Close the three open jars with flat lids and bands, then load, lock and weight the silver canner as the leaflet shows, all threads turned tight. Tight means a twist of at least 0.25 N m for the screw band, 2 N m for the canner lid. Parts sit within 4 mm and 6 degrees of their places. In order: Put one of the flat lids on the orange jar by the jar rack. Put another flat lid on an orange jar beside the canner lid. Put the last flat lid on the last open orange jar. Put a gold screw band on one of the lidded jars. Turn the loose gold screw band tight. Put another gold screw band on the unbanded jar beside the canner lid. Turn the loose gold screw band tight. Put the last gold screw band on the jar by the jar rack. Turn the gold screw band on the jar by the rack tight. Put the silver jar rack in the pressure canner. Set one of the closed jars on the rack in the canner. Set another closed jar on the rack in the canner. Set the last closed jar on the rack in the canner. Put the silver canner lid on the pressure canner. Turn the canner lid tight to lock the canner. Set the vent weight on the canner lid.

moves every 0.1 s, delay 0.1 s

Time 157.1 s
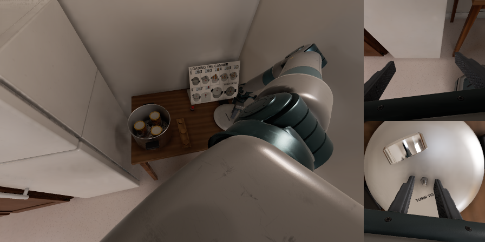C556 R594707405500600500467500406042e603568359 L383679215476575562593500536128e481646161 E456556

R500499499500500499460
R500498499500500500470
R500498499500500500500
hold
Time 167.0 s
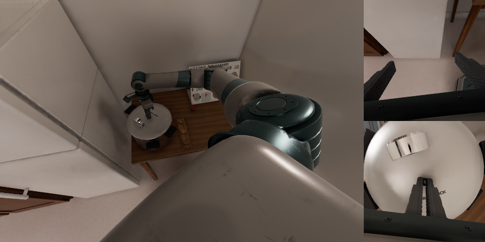C556 R446667372495600498448500586013e534595374 L384679215476575562593500536128e483646160 E456556

R501500498500500500500
hold
R501497500500500500500
R500488499501500501500
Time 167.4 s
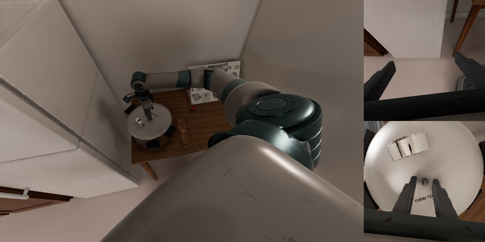C556 R446667372495600498448499586034e534596374 L384679215476574562593500536128e483646161 E456556

R498477499502496501517
R493471503502482500500
R487471508502467499524
R479478514502454499500
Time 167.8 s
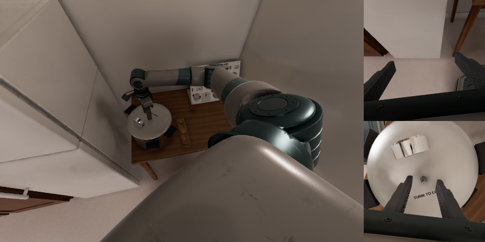C556 R445662372494600499443497582051e533593375 L384679215476574562593500536128e482646161 E456556

R474485518502448499519
R470491521503446499500e465481504
R468495523503445499518
R468499524503445499500
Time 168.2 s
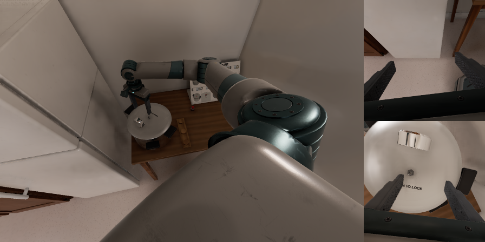C556 R436656379496600499405497532102e521585377 L384679215476575562593500536128e483646161 E456556

R467502524502445499518
R466506524502445499500
R466511525502445499500
R466518524502445499500
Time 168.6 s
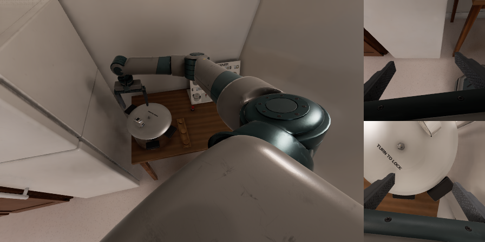C556 R426656386498600499403498476124e511583376 L384679215476575562593500536128e483646161 E456556

R468524523502448500500
R474527518502457500500
R482526513502468500500
R491518507501482500500e479502489
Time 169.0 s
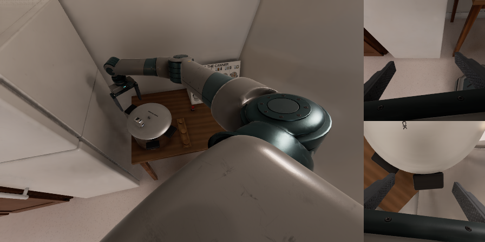C556 R414665395500600499438499422124e493583369 L384679215476575562593500536128e483646161 E456556

hold
hold
hold
hold
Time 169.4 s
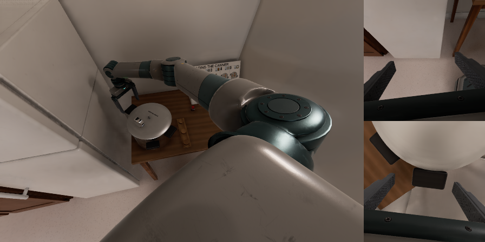C556 R412668396500600499447500415124e491583368 L384679215476574562593500536128e483646161 E456556

hold
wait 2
R501500499
hold
hold
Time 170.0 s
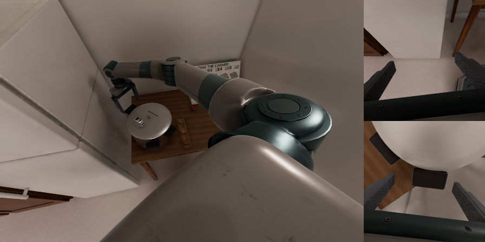C556 R412669396500600500447500416124e491583368 L384679215476574562593500536128e483646161 E456556

hold
R501510499501499500500
R502522499
R504530501500501500500
R508530506500504500500
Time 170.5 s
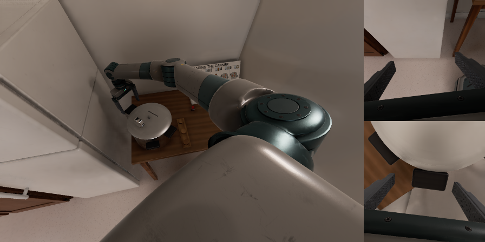C556 R412672396500600500447500415124e490585367 L384679215476574562593500536128e483646161 E456556

R514521514500509501500
R521511520501515500500
R526503524501519500500
R529501523501522500500
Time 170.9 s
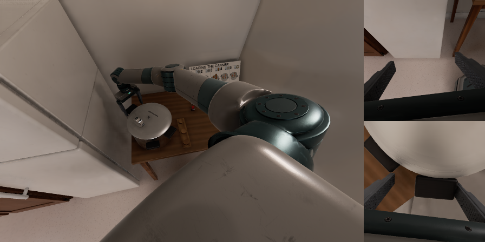C556 R416680400500600500440500420125e491589365 L384679215476574562593500536128e483646161 E456556

R529500521500523500500
R530499518500523500500
R531498515500523500500
R531498513500523500500e526498511
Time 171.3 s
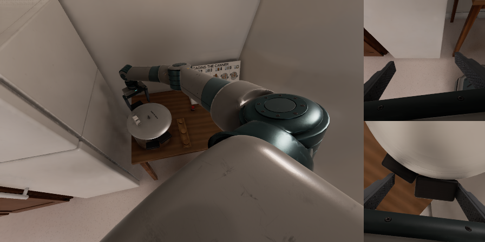C556 R425680407500600500421500438125e497589368 L384679215476574562593500536128e483646161 E456556

R531499511500522501500
R528500509499521504500
R519504506497518509500
R510506503495514514500
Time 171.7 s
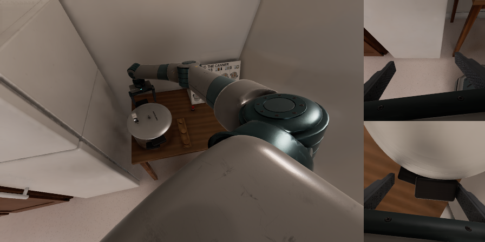C556 R434681411498600500408499461126e508590372 L384679215476574562593500536128e483646161 E456556

R504508501495511518500
R502507501495510517500
R502505502496508512500
R503502502498505506460
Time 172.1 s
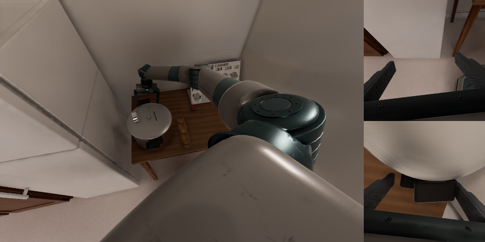C556 R435683411480598496405480474126e520594373 L384679215476574562593500536128e483646161 E456556

R503501503499502502460
R505503501500501500460
R500503498500500500460
R500503498500500500460
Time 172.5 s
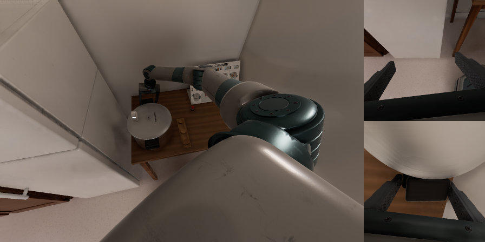C556 R435684412475597495406474479095e522595373 L384679215476574562593500536128e482646161 E456556

R500503498500500500460
hold
hold
hold
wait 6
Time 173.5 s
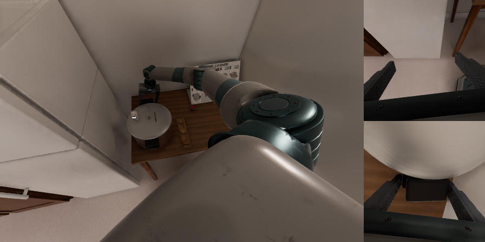C556 R436684412475597496406475479095e523595374 L384679216476574562593500536128e482646161 E456556

R500503498
hold
R501503498
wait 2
R502503498
R503503498
R504503499
R506502499
R507503499
hold
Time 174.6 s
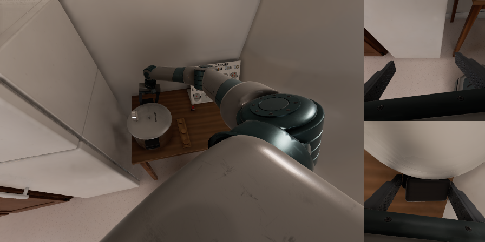C556 R436684412475597496406475479095e524595373 L384679216476574562593500536128e483646161 E456556

hold
hold
hold
hold
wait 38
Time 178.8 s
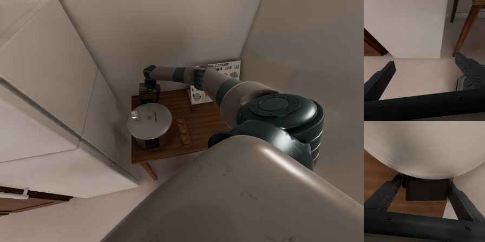C556 R436684412475597496406475479095e524595373 L384679215476574562593500536128e483646161 E456556

hold
hold
hold
R503503498
R500503498499499500517
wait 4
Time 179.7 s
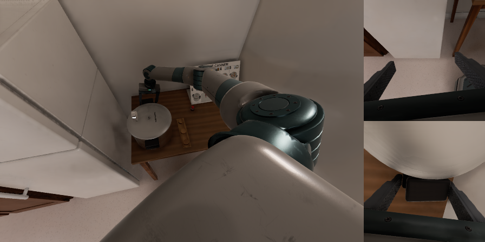C556 R436684412475597495406475479095e523595373 L384679216476574562593500536128e482646161 E456556

hold
R499501498
hold
R499495498
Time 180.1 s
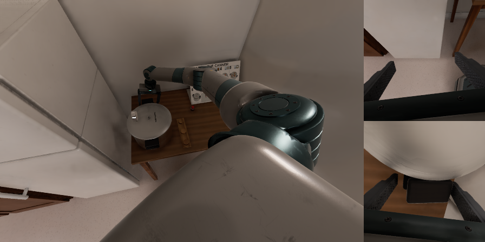C556 R436685412475597495406475479112e523596373 L384679215476575562593500536128e482646160 E456556

R500484498
R500470499501499500500
R501455500502497500497e511478511
R505448500504492498500e513474512
